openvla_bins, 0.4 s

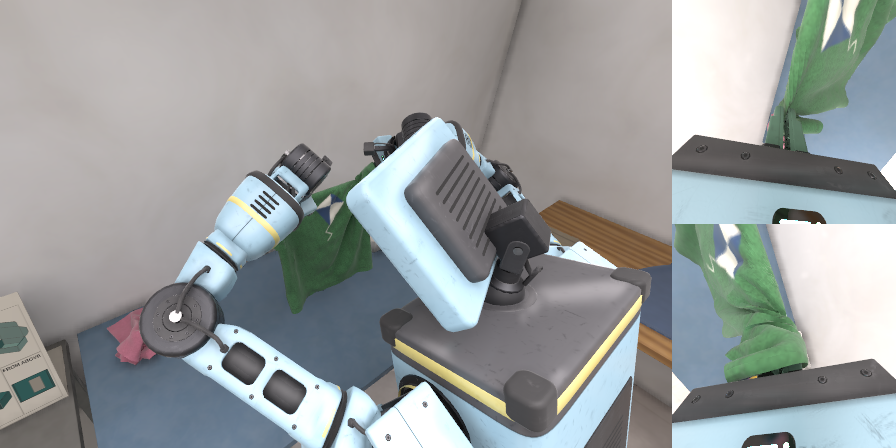R 83 -123 931, -48 36 80, -38 -91 18, 2. L -121 -37 803, -32 28 91, 50 86 -9, 4. Base. Camera 911, 2 -82 -57

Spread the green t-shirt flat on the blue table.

128 128 128 128 128 128 0 128 128 128 128 128 128 13 128 128 128
